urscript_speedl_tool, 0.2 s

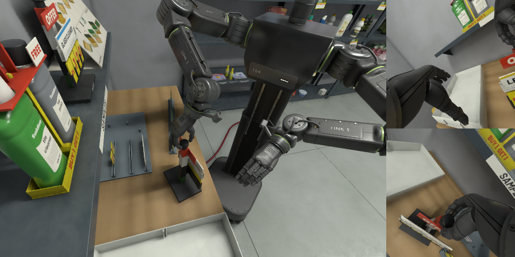R 6 486 427, 15 98 9, -87 18 -45, 31, tips 12 16 105, 21 59 106, 5 61 105, -8 35 47, -18 35 43. L 198 488 319, -42 89 -20, 60 43 68, 81, tips 13 10 103, 18 -89 104, 3 -90 105, -11 -90 102, -24 -88 86. Base. Camera 1609, 5 70 72, 100 -7 0

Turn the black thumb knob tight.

speedl(in_tool([-0.002, 0.001, 0.002, 0.04, -0.36, -2.08]), a=5) # right
rq_move(141) # right
set_thumb([-0.001, 0.000, 0.000]) # right
set_index([0.000, 0.008, 0.000]) # right
set_middle([0.000, 0.009, 0.000]) # right
set_ring([0.000, 0.000, 0.000]) # right
set_little([0.000, 0.000, 0.000]) # right
speedl(in_tool([0.004, 0.000, 0.000, 0.00, 0.00, 0.00]), a=5) # left
rq_move(0) # left
set_thumb([0.000, 0.000, 0.000]) # left
set_index([0.000, 0.000, 0.000]) # left
set_middle([0.000, 0.000, 0.000]) # left
set_ring([0.000, 0.000, 0.000]) # left
set_little([0.000, 0.000, 0.000]) # left
set_base([0.000, 0.000, 0.00])
